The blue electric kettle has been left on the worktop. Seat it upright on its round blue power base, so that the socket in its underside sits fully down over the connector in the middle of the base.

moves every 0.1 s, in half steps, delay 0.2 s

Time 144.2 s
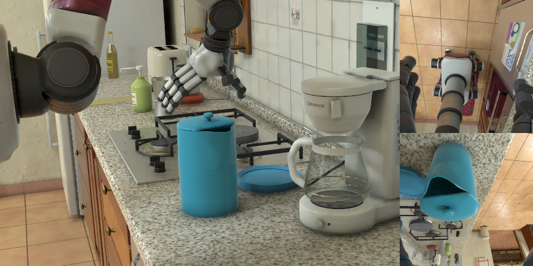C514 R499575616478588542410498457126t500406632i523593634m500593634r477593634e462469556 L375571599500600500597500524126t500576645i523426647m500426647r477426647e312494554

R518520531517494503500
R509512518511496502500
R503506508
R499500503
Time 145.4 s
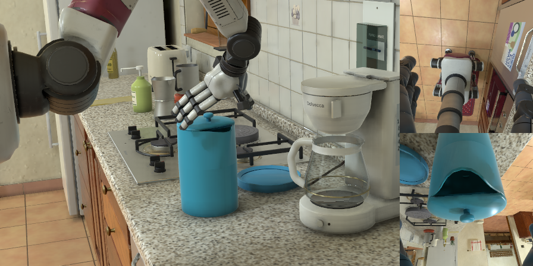C514 R502587630471580553412500452126t500408634i523590637m500590637r477590637e481481563 L375571599500600500597500524126t500576645i523426647m500426647r477426647e312494554

R489532519t500503503
R491522515t500504503
R494512509i500497502m500497502r500497502
Rt500508504i500495503m500495503r500495503
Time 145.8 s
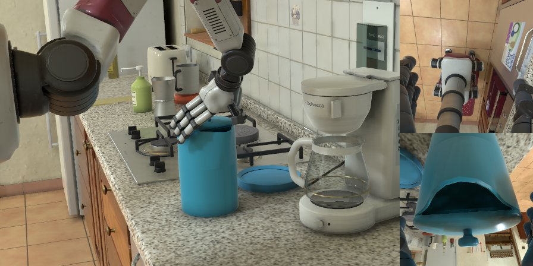C514 R500595635471580553412500452126t500411637i523586639m500586639r477586639e482487567 L375571599500600500597500524126t500576645i523426647m500426647r477426647e312494554

Rt500503502i500499500m500499500r500499500
Rt500499500i500501500m500501500r500501500
Rt500502501i500497502m500497502r500497502
Rt500504503i500497503m500497503r500497503
Rt500505503i500495503m500495503r500495503
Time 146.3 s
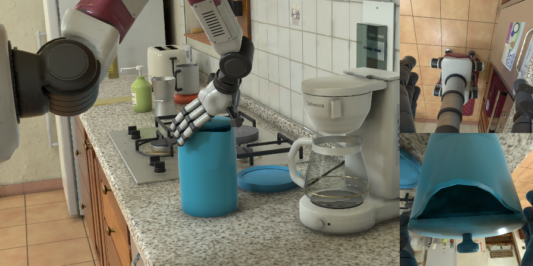C514 R500595635471580553412500452126t500415639i523583641m500583641r477583641e482487567 L375571599500600500597500524126t500576645i523426647m500426647r477426647e312494554

Ri500495503m500495503r500495503
Rt500501500i500494503m500497502r500494503
Rt500499500i500495503m500499500r500495503
Ri500495502r500499500
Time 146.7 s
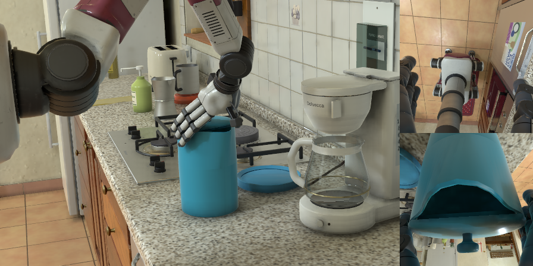C514 R500595635471580553412500452126t500418641i523579644m500580643r477579644e482487567 L375571599500600500597500524126t500576645i523426647m500426647r477426647e312494554

Rt500499500i500495501
Ri500495501
Rt500501500i500495500m500501500r500501500
Rt500511505i500496501m500498501r500497501
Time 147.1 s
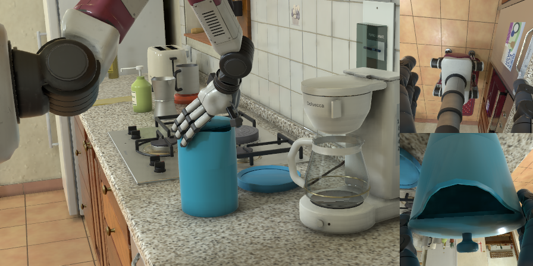C514 R500595635471580553412500452126t500416640i523571647m500580643r477578644e482487567 L375571599500600500597500524126t500576645i523426647m500426647r477426647e312494554

Rt500526510i500489504m500490504r500489504
Rt500539511i500480505m500482506r500481506
Rt500540509i500476505m500480506r500479506
Ri500474505r500478506
Rr500477507
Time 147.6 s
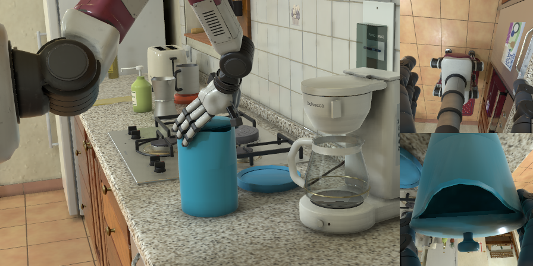C514 R500595635472580553412501452126t500426644i523571647m500576644r477577645e482487567 L375571599500600500597500524126t500576645i523426647m500426647r477426647e312494554

Ri500473505r500476507
Rt500535507
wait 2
R498492501505500504500
R498480501509500506500
R500460500514500507500e525482465
R501444497517500508500e524476456
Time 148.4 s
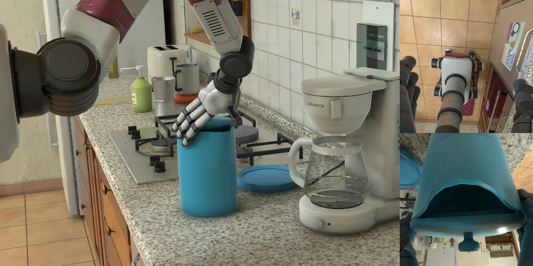C514 R500595635471579554412500452126t500425644i523571647m500576644r477576645e483487567 L375571599500600500597500524126t500576645i523426647m500426647r477426647e312494554

R501442494512500507500t500533507i500472505m500482506e508478466
R501456497
R501476502
hold
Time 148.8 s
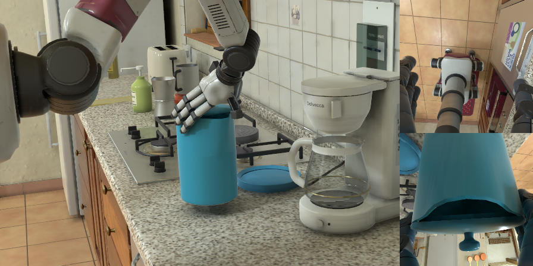C514 R500584635467572561412500452126t500426644i523571647m500576644r477575646e485482559 L375571599500600500597500524126t500576645i523426647m500426647r477426647e312494554

hold
R499496498
R499496498503500501500
Rt500532507i500471505r500477506
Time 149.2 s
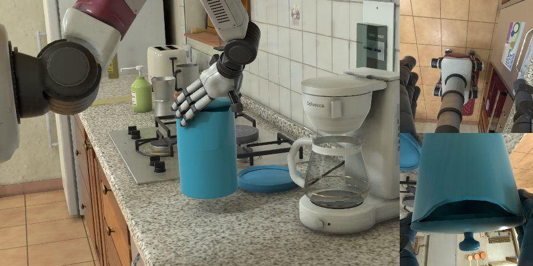C514 R500583635467573560412500452126t500426644i523571647m500576645r477575646e485481559 L375571599500600500597500524126t500576645i523426647m500426647r477426647e312494554

R505496504503504501500
R513494513501510502500
R524492525501516502500
R535492539503524501500
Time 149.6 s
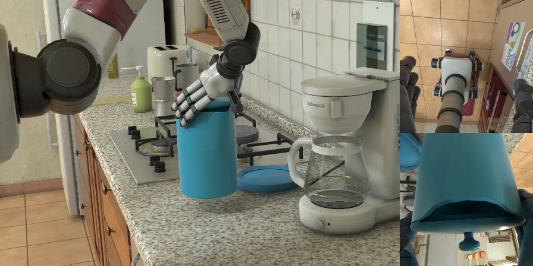C514 R500583636468572561412500453126t500426644i523571647m500575645r477575646e485481559 L375571599500600500597500524126t500576645i523426647m500426647r477426647e312494554

R546490548503532501500
R551492552502536499500t500531507i500470505
R555492557502538499500
R556494559503538501500e489524534
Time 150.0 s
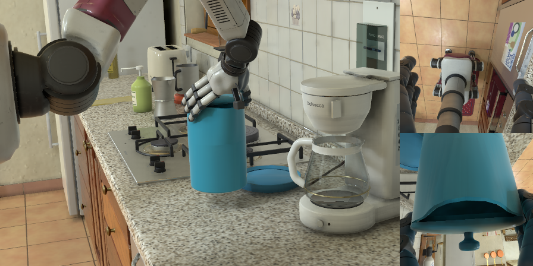C514 R508582644478572566405500469126t500426644i523571647m500575645r477575646e484484563 L375571599500600500597500524126t500576645i523426647m500426647r477426647e312494554

R556494559503538501500e487528538
R556496559502540499500e480534542
R557498561502540499500e474542548
R557500561502540499500e472552552
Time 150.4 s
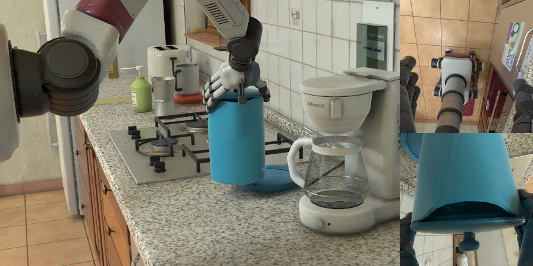C514 R520582656496572569400499496126t500425644i523570647m500575645r477575646e480489571 L375571599500600500597500524126t500576645i523426647m500426647r477426647e312494554

R552504557502536499500e473558549
R545506550503532498500e478560546
R537506538502524496500e485554536
R526506528502516496500t500530507i500469505e495544525
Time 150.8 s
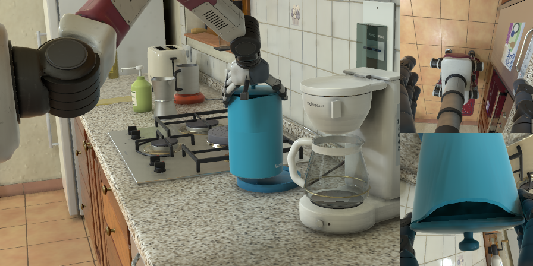C514 R533584671517573566404499527126t500425644i523570647m500575645r477575646e472504584 L375571599500600500597500524126t500576645i523426647m500426647r477426647e312494554

R518506517
R509500506
R503496501502502499500
hold
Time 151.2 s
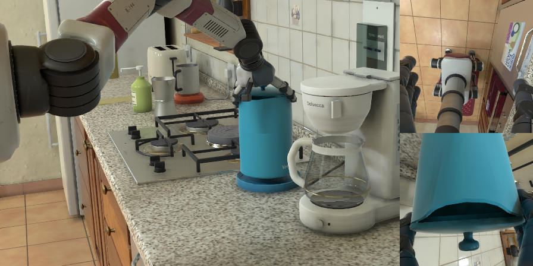C514 R538586676525572564407500536126t500425644i523570647m500575645r477574646e471511588 L375571599500600500597500524126t500576645i523426647m500426647r477426647e312494554

hold
R499494498
R499500498
R499508498
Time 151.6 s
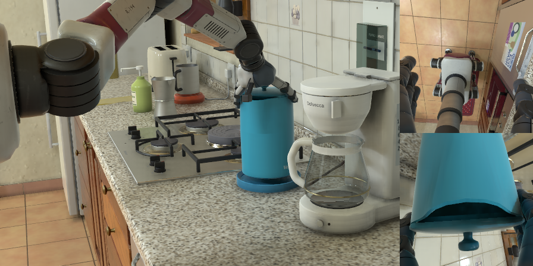C514 R538586676525572564407500537126t500425643i523570647m500574645r477574646e471511588 L375571599500600500597500524126t500576645i523426647m500426647r477426647e312494554

R499514498
R500514500
R500512500
R499508498
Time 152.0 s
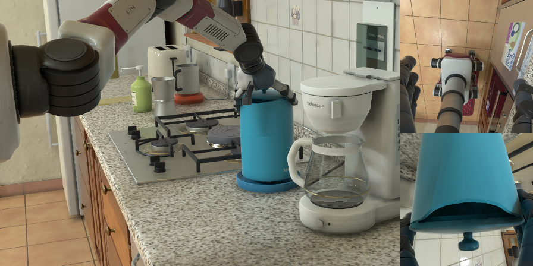C514 R538588676525572564407500537126t500425643i523570647m500574645r477574646e472512588 L375571599500600500597500524126t500576645i523426647m500426647r477426647e312494554

R499504498t500529508i500469505m500484505
R500504500502500499500
hold
hold
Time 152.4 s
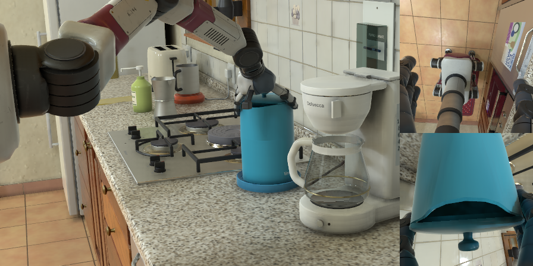C514 R538590676525572565407500537126t500424643i523570647m500574645r477574646e472513588 L375571599500600500597500524126t500576645i523426647m500426647r477426647e312494554

R499506503t500522507i500477505m500489504r500484505
R499506503499500498500t500507503i500493502m500496501r500495502
Rt500499500i500501500m500501500r500501500
Rt500499500i500502500m500502500r500502499
